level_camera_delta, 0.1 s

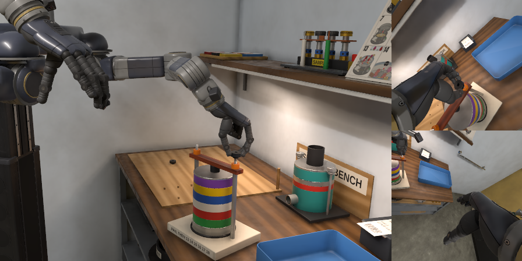R -216 115 694, 0 100 0, 98 0 -19, 96, tips 15 -12 123, 21 106 124, 4 106 125, -13 107 122, -28 104 102. L 110 303 1016, 0 100 0, -97 0 -24, 20, tips 15 -31 123, 24 -66 125, 6 -65 125, -10 -42 56, -22 -41 51. Base. Camera 589, 0 24 97, 100 -2 0

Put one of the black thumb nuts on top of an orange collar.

R500500500500500500500t500500500 L500505499500500500485t503471487i498518494m499514494r500500500l501501501 B500500500
